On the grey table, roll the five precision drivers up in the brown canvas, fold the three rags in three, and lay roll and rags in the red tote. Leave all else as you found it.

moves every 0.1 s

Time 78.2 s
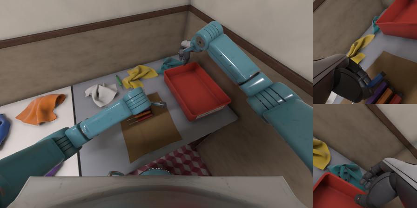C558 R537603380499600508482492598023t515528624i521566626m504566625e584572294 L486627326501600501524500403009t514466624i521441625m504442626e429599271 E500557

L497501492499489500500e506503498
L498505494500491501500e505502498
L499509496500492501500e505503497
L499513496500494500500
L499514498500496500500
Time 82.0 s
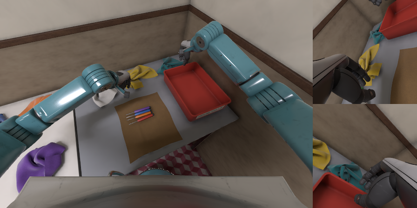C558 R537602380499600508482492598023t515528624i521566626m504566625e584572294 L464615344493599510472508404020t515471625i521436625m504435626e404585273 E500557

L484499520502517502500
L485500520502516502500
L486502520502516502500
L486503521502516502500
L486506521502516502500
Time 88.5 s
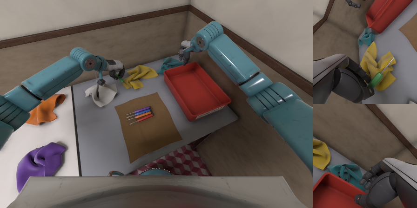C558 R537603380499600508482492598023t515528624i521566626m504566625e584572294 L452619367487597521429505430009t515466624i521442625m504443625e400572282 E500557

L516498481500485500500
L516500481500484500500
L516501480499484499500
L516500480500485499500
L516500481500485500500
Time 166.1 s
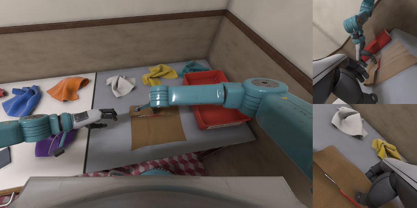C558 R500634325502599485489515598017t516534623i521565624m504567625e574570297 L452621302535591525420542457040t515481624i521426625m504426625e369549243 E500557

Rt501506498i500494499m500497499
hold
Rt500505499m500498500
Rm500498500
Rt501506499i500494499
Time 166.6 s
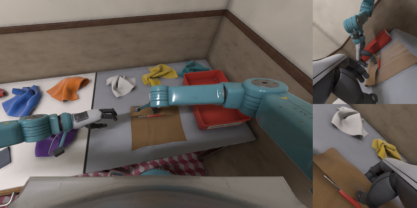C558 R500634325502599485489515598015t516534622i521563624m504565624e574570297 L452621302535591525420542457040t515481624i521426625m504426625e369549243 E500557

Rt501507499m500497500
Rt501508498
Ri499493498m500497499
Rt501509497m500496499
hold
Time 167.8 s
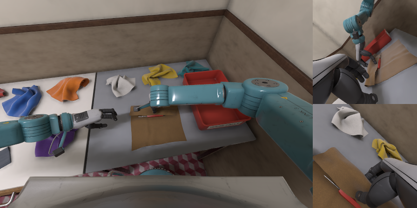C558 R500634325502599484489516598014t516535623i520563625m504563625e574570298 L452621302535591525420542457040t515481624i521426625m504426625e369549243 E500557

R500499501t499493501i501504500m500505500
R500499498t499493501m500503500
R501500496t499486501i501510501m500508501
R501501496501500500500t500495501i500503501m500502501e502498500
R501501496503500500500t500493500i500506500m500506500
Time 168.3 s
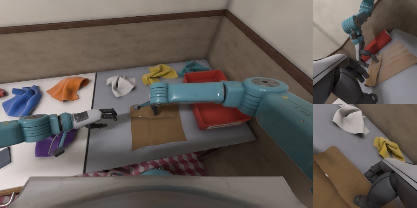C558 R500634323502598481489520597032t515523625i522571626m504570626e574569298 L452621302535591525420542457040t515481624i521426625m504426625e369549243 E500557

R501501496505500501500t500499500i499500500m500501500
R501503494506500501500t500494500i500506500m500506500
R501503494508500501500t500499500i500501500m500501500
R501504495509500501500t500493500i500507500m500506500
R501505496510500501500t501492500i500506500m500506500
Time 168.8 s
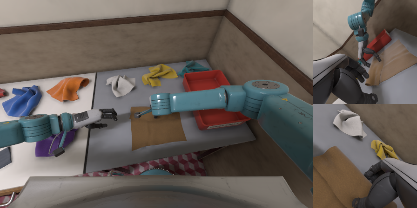C558 R501635322501600493489507599042t515518625i521575626m504575626e576571297 L452621302535591525420542457040t515481624i521426625m504426625e369549243 E500557

R500504497t501492500i500506500
hold
Rt500499500i500501500
Rt500502500
Ri500499500
Rt500502500
hold
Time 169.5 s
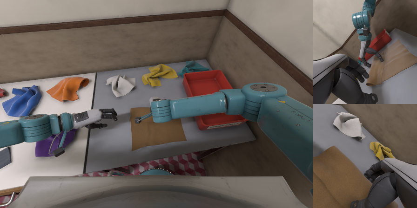C558 R501636321500600499489501599053t515513625i521581626m504580626e576573296 L452621302535591525420542457040t515481624i521426625m504426625e369549243 E500557

hold
R500501500502500500500t500501500i500499500
Rt500503500i500497500m500498500
R500501501t500504500
R500501502t500509499i500495499m500496499
R500501502t500513498i500492499m500495499
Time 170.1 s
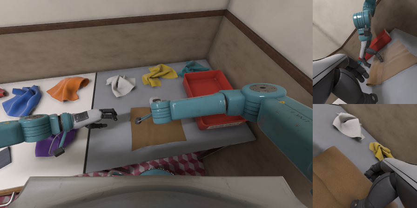C558 R501636321500600500489500599049t515514625i521579626m504579626e576573296 L452621302535591525420542457040t515481624i521426625m504426625e369549243 E500557

R500500502501500500500t500513498i500492499m500495499
R500500502t500511498i500492499m500495499
Rm500495500
R500500502t501509499i500493499
Ri499493499
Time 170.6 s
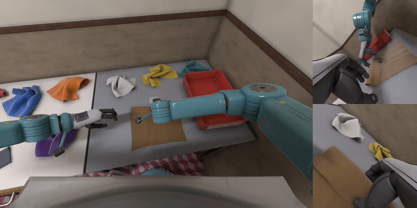C558 R501636322500600501489499599038t515521624i521574625m504574625e576573296 L452621302535591525420542457040t515481624i521426625m504426625e369549243 E500557

Rt501510499i499492499m500495499
R499501501t501511498
Rm500495499
R500501500t501512498i500492499
hold
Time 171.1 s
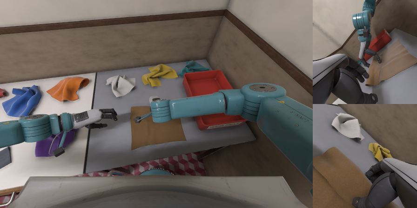C558 R500636323500600501489499599037t515521624i521573625m504573625e576573296 L452621302535591525420542457040t515481624i521426625m504426625e369549243 E500557

hold
Rm500495499
hold
hold
hold
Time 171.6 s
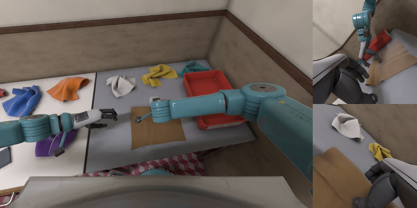C558 R500636323500600501489499599036t515521624i521572625m504572625e576573296 L452621302535591525420542457040t515481624i521426625m504426625e369549243 E500557

Rt501513498
hold
hold
hold
hold
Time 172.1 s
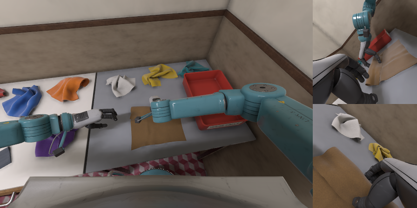C558 R500636323500600501489499599036t515521624i521572625m504572625e576573296 L452621302535591525420542457040t515481624i521426625m504426625e369549243 E500557

hold
Ri500492499
hold
hold
Ri500491498m500494498
hold
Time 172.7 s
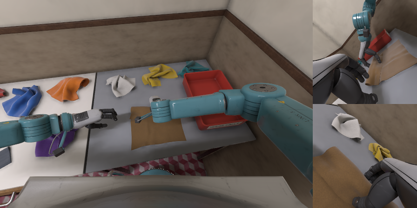C558 R500636323500600501489499599036t515521624i521572626m504572625e576573296 L452621302535591525420542457040t515481624i521426625m504426625e369549243 E500557

hold
hold
hold
hold
hold
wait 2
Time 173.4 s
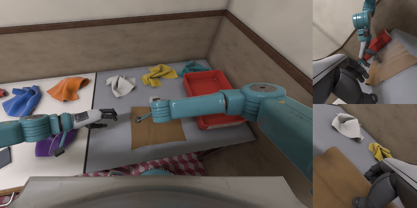C558 R500636323500600501489499599036t515520625i521571625m504571625e576573296 L452621302535591525420542457040t515481624i521426625m504426625e369549243 E500557

hold
hold
hold
R500500500502500500500
R500498499505500501500
R500496498508500501500e500500500
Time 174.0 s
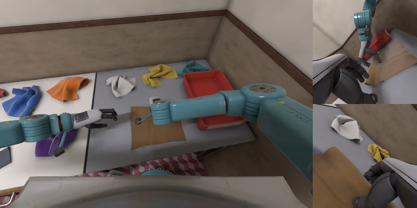C558 R500635322499600506489494599036t515521625i521571625m504571625e576573295 L452621302535591525420542457040t515481624i521426625m504426625e369549243 E500557

R500495498510500501500
R500494498512500501500
R500494497513500501500
R500493496513500502500
R500494496513500502500
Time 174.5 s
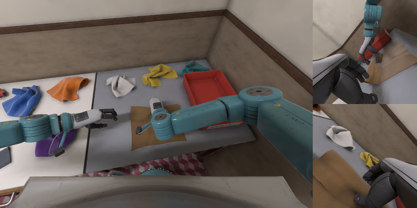C558 R500632322496596528489472595025t516527624i521567625m504568624e576575294 L452621302535591525420542457040t515481624i521426625m504426625e369549243 E500557

R500495497513500501500t500508498i500495499m500497500e497504498
R500496496513500501500e495504498
R500496496513500501500t500508498e495505498
R501496495513500501500t500508498i500494499m501496499e495507497
R501496496513500502500t500509498
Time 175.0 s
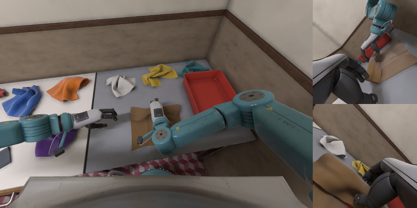C558 R501629320494587550490450586025t516528623i521567625m504567625e574578293 L452621302535591525420542457040t515481624i521426625m504426625e369549243 E500557

R500497496513500502500e497512492
R500498495514500501500i499494499e499517488
R501498495514500501500e500519486
R501498495515500502500e500519484
R501499494516500502500i500493498m500496499e500519483
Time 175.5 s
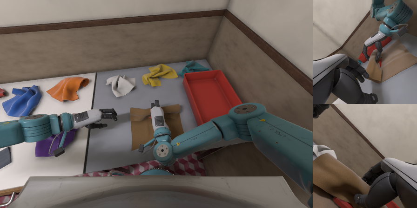C558 R501627319492570570492429570024t516528624i521567625m505567625e574587287 L452621302535591525420542457040t515481624i521426625m504426625e369549243 E500557

R501499493515500501500e499518483
R501500493513500501500e500517484
R501501494509500501500e501513487
R501502495e502509490
R501504496e502507491
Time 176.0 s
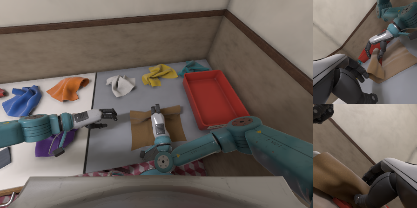C558 R501627316491558581493419558024t516527624i521566625m504567625e574594279 L452621302535591525420542457040t515481624i521426625m504426625e369549243 E500557

R501507497e502506491
R501508498498500500500e503506492
R500506499497500500500e503505493
R500504499
hold
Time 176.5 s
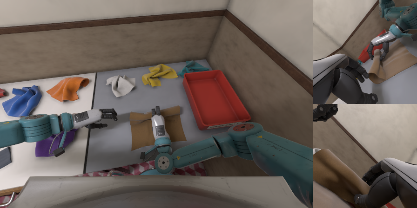C558 R502630315491560579493420560024t516527624i521566625m504567625e575597276 L452621302535591525420542457040t515481624i521426625m504426625e369549243 E500557

hold
hold
hold
hold
hold
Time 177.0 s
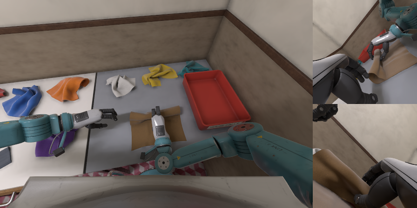C558 R502630315491560579493420560024t516527624i521566625m504567625e575597276 L452621302535591525420542457040t515481624i521426625m504426625e369549243 E500557

R500500501 L500500501
R500500503 L500500503 B497500500
R500500506 L500500506 B494500500
R499499508 L499500508 B492499500
R499499510 L499500510 B490499500
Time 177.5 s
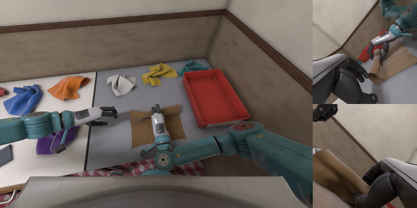C558 R501630318491560579493420560024t516527624i521566625m504567625e575596277 L452621305535591525420542457040t515481624i521426625m504426625e370549245 E500557

R499500512 L500500512 B488499500
R499500513 L499500514 B487499499
R499500514 L499500515 B486499499
R499500515 L499500515 B485499500
R499500515 L499499514 B486499500
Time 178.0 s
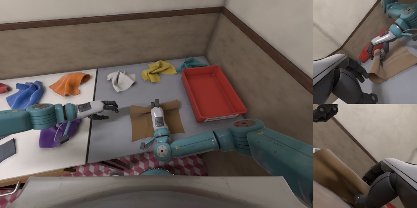C558 R501631324491560579493420560024t516527624i521566625m504567625e575595278 L452621311535591525420542457040t515481624i521426625m504426625e371549250 E500557

R499499513 L498500513 B487499500
R499500512e498495506 L499500513 B489500500
R499500510 L500500510 B491500500
R500500507 L499500506 B493500500
R500500504 L500500504 B496499500
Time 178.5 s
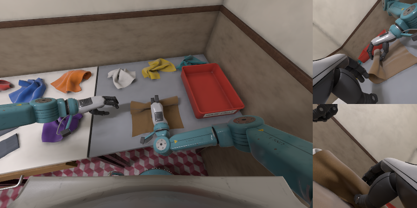C558 R500630331491560579493420560024t516527624i521566625m504567625e574593281 L451621317535591525420542457040t515481624i521426625m504426625e372549254 E500557

hold
R500500501
hold
hold
hold
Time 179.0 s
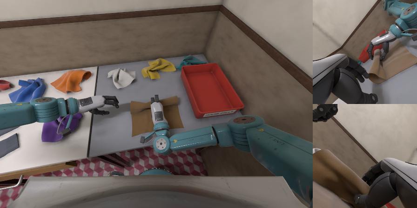C558 R500630331491560579493420560024t516527624i521566625m504567625e574593280 L451621317535591525420542457040t515481624i521426625m504426625e373549255 E500557

hold
R500501497
R501502494
R501503492
R501504492499500500500
R501504493498500500500
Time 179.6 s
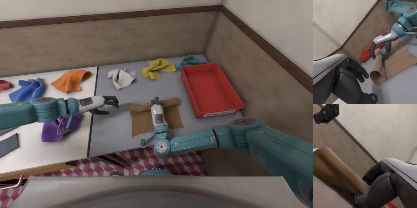C558 R501631328491560579493420560024t516527624i521566625m504567625e574594279 L451621317535591525420542457040t515481624i521426625m504426625e373549254 E500557

R501504494496500500500
R501501493492499499500t500507499i500496500m500498500
R502499493489498498500t500501500i499500500m500501500
R502498494488498498500t500498500i500502500m500502500
R501498495487499499500t500497500i500503500m500502500e507493506
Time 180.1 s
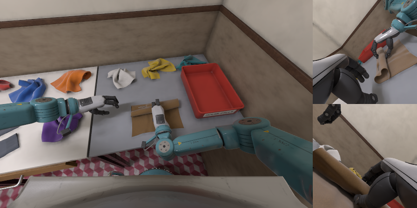C558 R501633324491570571491429570026t515527624i521567625m504568625e578593279 L451621317535591525420542457040t515481624i521426625m504426625e373549254 E500557

R500498496487500499500m500502500
R501498497487500498500t500498500i500502500
R501498497487500498500
R501498497487500498500t500498500i500501500m500501500
R500498497487500498500
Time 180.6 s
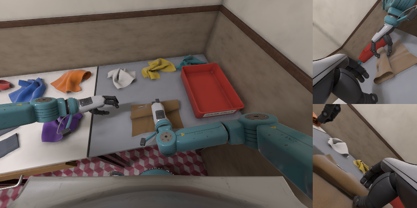C558 R502632321493587550488450586032t515523624i521570625m504570625e581590282 L451621317535591525420542457040t515481624i521426625m504426625e373549254 E500557

R500498497487500499500i500502500m500502500
R501498497487501499500e501493506
R501498497487500498500t500498500i500502500m500502500
R501498497487500498500
R501498497487500498500
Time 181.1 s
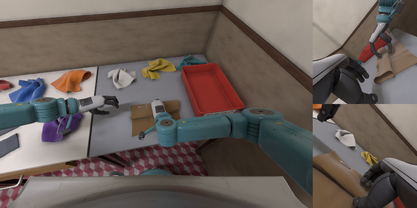C558 R502632319496595530487470594036t515522624i521572625m504572625e581587284 L451621317535591525420542457040t515481624i521426625m504426625e373549254 E500557

R500499497492500499500
hold
R500500500
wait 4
R501501501
hold
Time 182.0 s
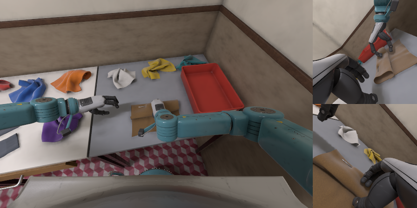C558 R503632318497598521487479597037t515521624i521572625m504573625e581587285 L451621317535591525420542457040t515481624i521426625m504426625e373549254 E500557

hold
hold
R500498502500499500500t500497500i500504500m500503500
R500496503i500503500
R499495505500498500500t500494500i500506500m500506500
R499496505t500497500i500502500m500503500
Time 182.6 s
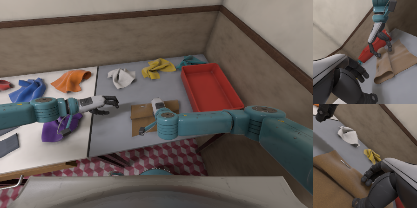C558 R503630319497598521485479597043t515518624i521576625m504576625e582586286 L451621317535591525420542457040t515481624i521426625m504426625e373549254 E500557

R500498505499498500500t500494500i500506500m500506500
R500499504t500498500i500502500m500502500
R499499504t500493500i500507500m500507500
R498500504t500498500i500502500m500502500
R499500505499500500500t500493500i500507500m500507500
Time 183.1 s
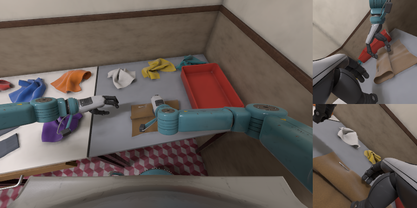C558 R502630322496598520484480597057t515511624i521583625m504583625e582585286 L451621317535591525420542457040t515481624i521426625m504426625e373549254 E500557

R499500505t500498500i500501500m500501500
R499500505498500499500t500493500i500506500m500506500
R499500505498500499500t500498500i500501500m500501500
R499500505498500500500t501493500i500507500m500507500e499495504
R500501505498500500500t501498500i500502500m500502500
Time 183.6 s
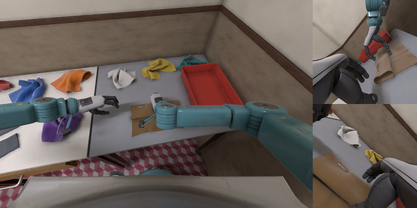C558 R502630324497599517483483597068t515505624i521588625m504588625e581583288 L451621317535591525420542457040t515481624i521426625m504426625e373549254 E500557

R499501504497500500500t500493500i500507500m500507500
R499501505497500500500t500498500i500501500m500502500
R499501505497500499500t500493500i500507500m500507500
R499502505497500499500
R499503503497500500500
